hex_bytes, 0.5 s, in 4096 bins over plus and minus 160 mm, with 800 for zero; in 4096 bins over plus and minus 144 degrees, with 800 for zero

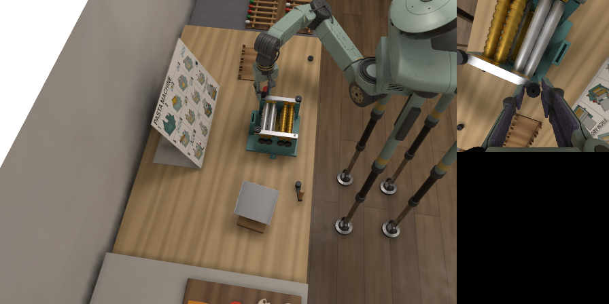R 109 1240 1049, 0 100 0, -96 0 -27, 31. Base. Camera 1387, -2 85 53, 100 2 0

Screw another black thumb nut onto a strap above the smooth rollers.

7FA8047FE80080046FBD7800800800
